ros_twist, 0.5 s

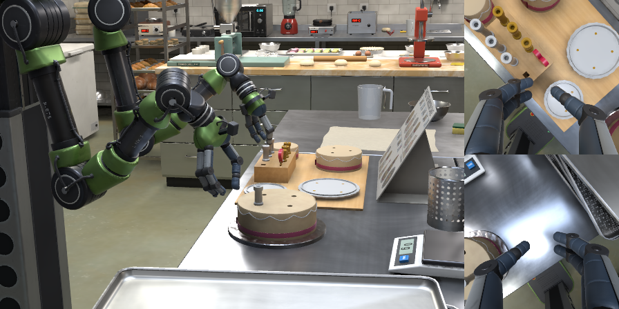R 520 -271 202, 30 -17 -94, -50 -87 0, 37, tips 0 -27 145, 12 27 146, -12 27 146. L 496 355 154, 23 26 -94, 68 -74 -4, 28, tips 0 23 145, 12 -22 147, -12 -22 146. Base. Camera 849 -1681 656, -21 94 -26, 98 21 -2

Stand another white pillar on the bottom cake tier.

right_twist: {linear: {x: 0.000, y: 0.002, z: 0.000}, angular: {x: 0.00, y: 0.00, z: 0.00}}
right_gripper: {position: 0.037}
right_thumb: {thumb_x: 0.000, thumb_y: 0.000, thumb_z: 0.000}
right_index: {index_x: 0.000, index_y: 0.000, index_z: 0.000}
right_middle: {middle_x: 0.000, middle_y: 0.000, middle_z: 0.000}
left_twist: {linear: {x: -0.020, y: 0.150, z: -0.033}, angular: {x: 0.01, y: -0.01, z: 0.07}}
left_gripper: {position: 0.027}
left_thumb: {thumb_x: 0.000, thumb_y: 0.000, thumb_z: 0.000}
left_index: {index_x: 0.000, index_y: 0.000, index_z: 0.000}
left_middle: {middle_x: 0.000, middle_y: 0.000, middle_z: 0.000}
cmd_vel: {linear: {x: 0.000, y: 0.000}, angular: {z: 0.000}}
